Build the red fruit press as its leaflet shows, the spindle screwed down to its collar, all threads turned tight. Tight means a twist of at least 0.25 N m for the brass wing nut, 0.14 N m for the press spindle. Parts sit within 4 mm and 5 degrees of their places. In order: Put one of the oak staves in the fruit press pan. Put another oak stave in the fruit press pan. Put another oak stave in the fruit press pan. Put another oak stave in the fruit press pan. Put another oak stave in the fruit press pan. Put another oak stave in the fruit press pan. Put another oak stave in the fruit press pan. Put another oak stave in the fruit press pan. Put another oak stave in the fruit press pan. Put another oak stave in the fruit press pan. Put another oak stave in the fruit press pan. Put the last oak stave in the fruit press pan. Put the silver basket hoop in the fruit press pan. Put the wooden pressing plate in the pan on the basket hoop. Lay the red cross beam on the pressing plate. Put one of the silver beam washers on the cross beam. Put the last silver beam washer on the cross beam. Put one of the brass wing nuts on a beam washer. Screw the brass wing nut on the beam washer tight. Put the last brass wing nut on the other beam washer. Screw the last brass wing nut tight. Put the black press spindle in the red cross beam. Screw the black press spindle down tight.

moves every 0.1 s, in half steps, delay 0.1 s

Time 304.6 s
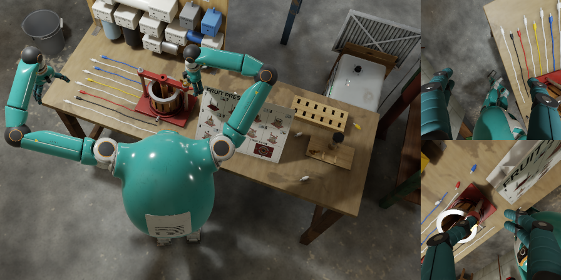C563 R492873501500600500551500414049t500465646i512531647m488531646e562818478 L342864488500600501572499570126t500575645i512426647m488426647e329838422

R465500491500434500500t500504499
R458500520500422500500
R465500548500414500500e461518536
R481502568498410500500e469522533
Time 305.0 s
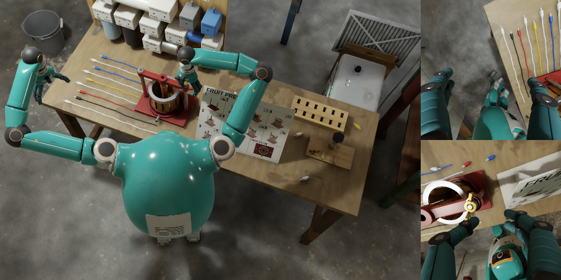C563 R485873502500600500588500452043t500471645i512531647m488531646e558821482 L342864488500600501572499570126t500575645i512426647m488426647e329838422

R500502576498410502500t500497501
R519500572500410502500
R536498559502410502500t500497501
R544502534502410500500e524520498
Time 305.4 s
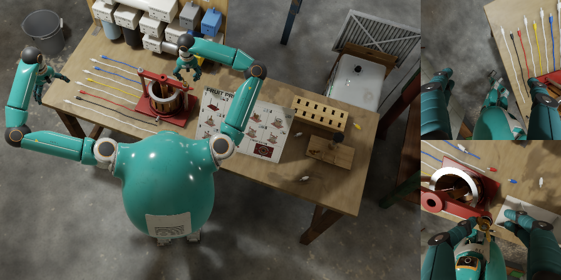C563 R486873517500600499598501518047t500467646i512531647m488531646e554827489 L341864488500600501572499570126t500575645i512426647m488426647e329838422

R541502510500412500500t500501500
R529500485500422500500
R513504465500438500500t500504499
R487500455500450500500
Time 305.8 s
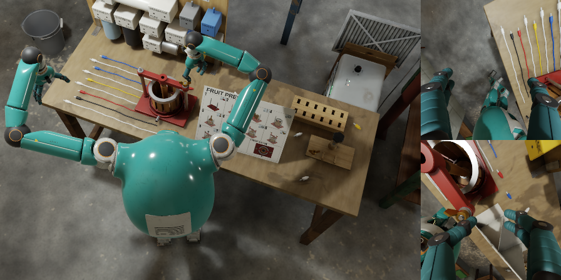C563 R494873518500600500571500571046t500468646i512531647m488531646e559831488 L342864488500600500572500570126t500575645i512426647m488426647e329837422

R468502459500462500500
R451502475500480500500
R445500493t500497500e452488519
R452500519
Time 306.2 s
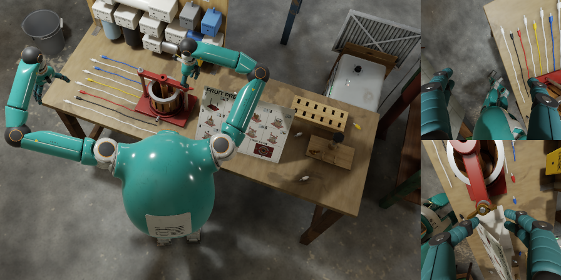C563 R486873511500600500552500585043t500471645i512531647m488531646e557831489 L342864488500600501572499570126t500575645i512426647m488426647e329837422

R464500540500500500500t500496501
R485502550
R509502551
R532500541
